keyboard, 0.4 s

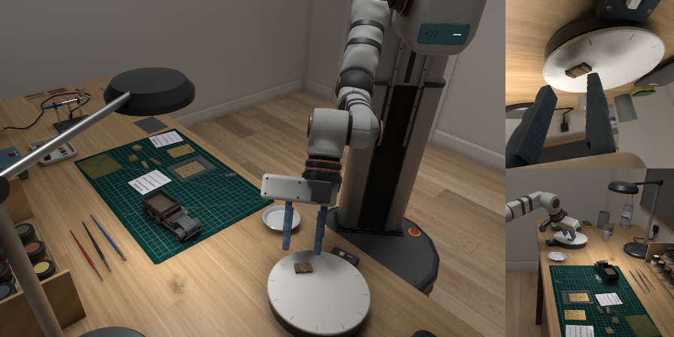R 112 476 471, -11 82 -57, 98 1 -18, 42. Camera 1296, 1 55 83, 100 -1 0

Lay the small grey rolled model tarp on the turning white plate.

> a33 r4 w68 e15 x4
